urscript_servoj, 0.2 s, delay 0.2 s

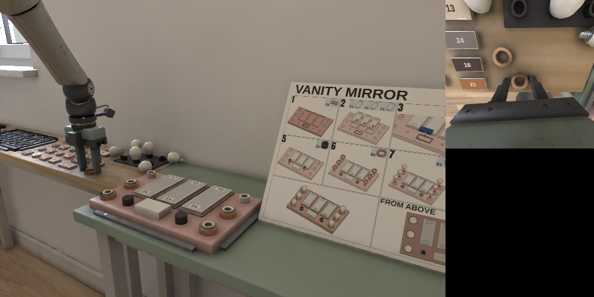R joints -67 45 4 96 -4 39 18, 229 519 735, 0 0 -100, 82 -57 0, 45. Torso joints 418. Base. Camera 489 -390 1061, 12 95 -30, 99 -13 -1
servoj([-1.1727, 0.7790, 0.0677, 1.6764, -0.0746, 0.6846, 0.3203])
rq_move(150)
set_torso([0.418])
set_base([0.000, 0.000, 0.0000])

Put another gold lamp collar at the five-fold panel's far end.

rq_move(254)
set_base([0.000, 0.000, -0.0001])
